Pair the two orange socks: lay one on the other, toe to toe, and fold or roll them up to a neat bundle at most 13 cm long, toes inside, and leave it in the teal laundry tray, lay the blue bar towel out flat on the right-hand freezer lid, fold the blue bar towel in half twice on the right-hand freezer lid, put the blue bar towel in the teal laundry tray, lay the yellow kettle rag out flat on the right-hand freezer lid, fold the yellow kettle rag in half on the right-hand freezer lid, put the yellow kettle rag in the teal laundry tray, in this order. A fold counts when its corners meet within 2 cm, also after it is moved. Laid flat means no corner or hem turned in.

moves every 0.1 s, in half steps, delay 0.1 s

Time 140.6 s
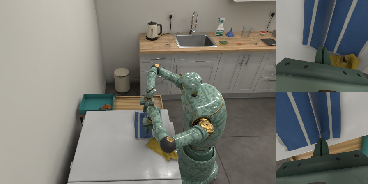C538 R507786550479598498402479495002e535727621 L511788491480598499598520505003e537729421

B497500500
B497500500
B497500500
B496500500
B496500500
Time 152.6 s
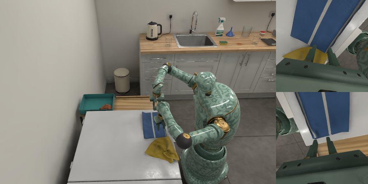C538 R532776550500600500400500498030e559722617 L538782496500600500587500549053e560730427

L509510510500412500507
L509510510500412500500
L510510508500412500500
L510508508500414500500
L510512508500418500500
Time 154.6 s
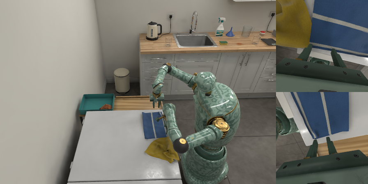C538 R532775550500600500400500498030e559722617 L549786499500600500491500600064e558737427

L499480502
L500492500
hold
hold
hold
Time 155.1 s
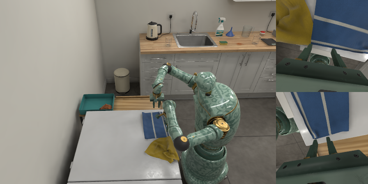C538 R532776550500600500400500498030e559722617 L548782499500600500491500600064e558735428

R504502506496534500509 L511500523499510504503
R509506512494568500517 L521502546499522508500
R509508516492582497500 L524502558496526511500
R510510514493584495508 L524502558497528509500
R509508512491584495500 L524502556497528509500
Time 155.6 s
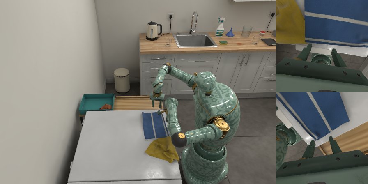C538 R533777553500600495410502543055e560726623 L552782508494600498506502600067e554733438

R510508512491586495509 L524500556497526509500
R510508514492584493500 L524500556495526509500
R509508512493582491505 L524502556495526509503
R509508512493584489500 L522502557495526509500
R510508512491584488500 L522502555495526509500e496492569
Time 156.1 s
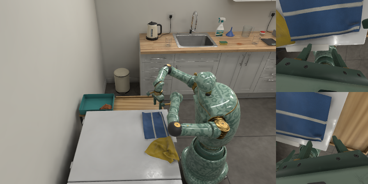C538 R535779556500599487466512593069e563734630 L559783523485599496530508595070e551729456

R510508514492584486500 L524500556493526508500
R510508514492582486500 L526500556493526508500
R509508512493578485500 L523500553493526508500
R507506509495570485500 L521502548493522506500
R506504507495546490500 L514500531496514505500
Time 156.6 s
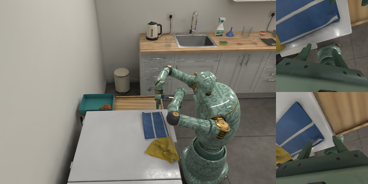C538 R537782559500598479540519590069e567740636 L565783538477597494551517584070e553725474

R503500503498522495500 L507500515499508502500
R502500501
R501500498500502500500
hold
R502498501
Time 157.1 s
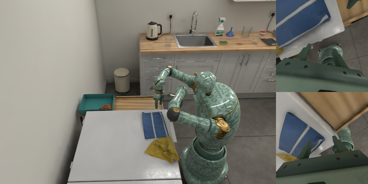C538 R538782560500597478555519581069e568742637 L566783541475597494555519582070e553725477

B500499501
B500494507
B500484519
B501472534
B502461547
